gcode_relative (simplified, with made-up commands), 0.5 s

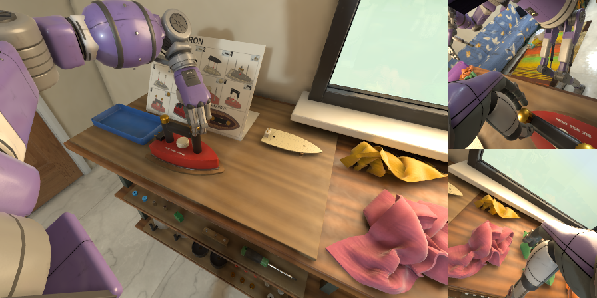R 462 -202 218, 0 0 -100, 100 0 0, 96, tips 15 -12 123, 21 106 124, 4 106 125, -13 107 122. L 442 388 147, 1 -1 -100, 35 94 0, 33, tips 15 -23 124, 24 -70 125, 7 -70 125, -10 -40 66. Base. Head 41 43. Camera 175 54 458, 55 48 -68, 65 -76 0

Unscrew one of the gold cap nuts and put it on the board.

T2 G91 G1 X-0.2 Y0.4 Z-0.3 A-0.2 B0.3 C-37.4 S19.2
T2 M100 (thumb) -0.3 -6.6 0.0
T2 M100 (index) 0.0 4.8 0.0
T2 M100 (middle) 0.0 8.7 0.1
